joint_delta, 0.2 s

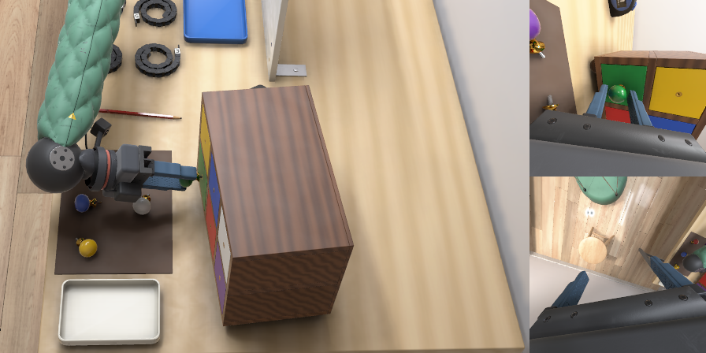R joints 107 27 -85 122 -71 93 -84, 541 47 400, 0 0 -100, 0 100 0, 110. L joints 71 58 -95 101 8 -100 11, 818 553 73, 44 84 -31, 35 16 92, 36. Torso joints 678. Camera 1497 42 1222, -42 43 -80, 61 79 10

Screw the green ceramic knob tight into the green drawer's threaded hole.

R500500500500501501500500 L454501561500478497758500
